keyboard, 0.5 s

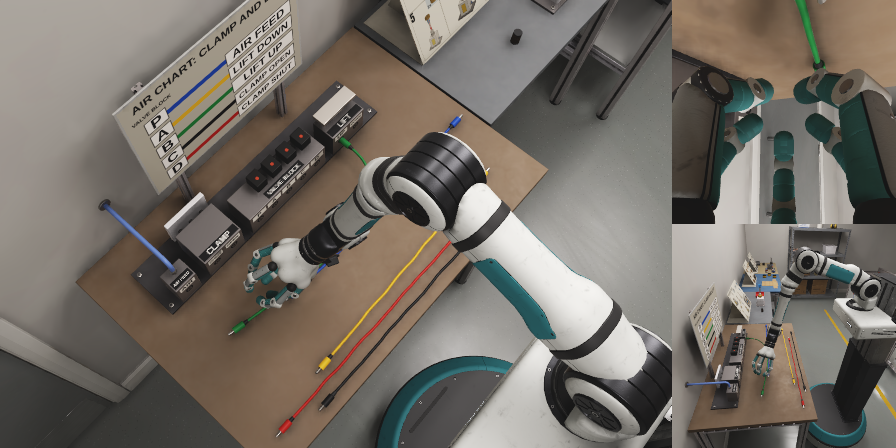R -147 1337 410, -67 70 -25, -33 -58 -75, 37, tips 0 -27 146, 25 -8 146, 16 21 146, -16 21 146, -25 -8 146. Base. Camera 2264, 0 93 38, 100 0 0

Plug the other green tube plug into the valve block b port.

> a24 f7 s40 q15 j1
